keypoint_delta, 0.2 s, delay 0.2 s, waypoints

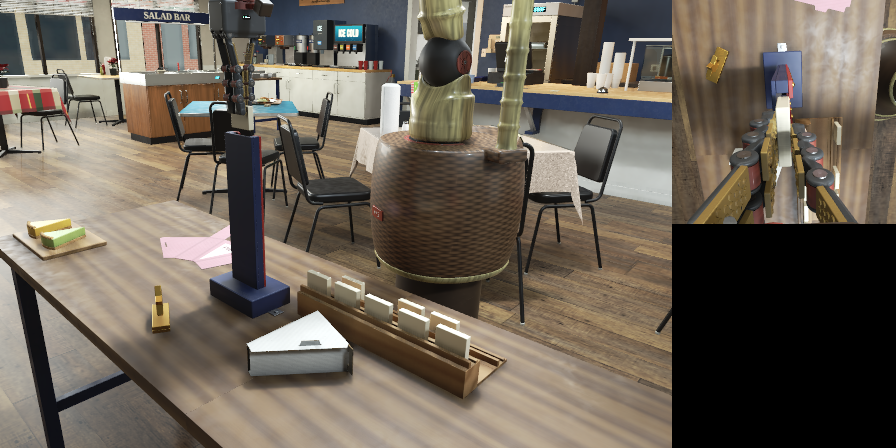R -176 102 998, 0 100 0, 70 0 72, 11. Base. Camera 511, 0 32 95, 100 -1 0

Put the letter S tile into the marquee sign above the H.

R500502500508500508492500492 B500500500
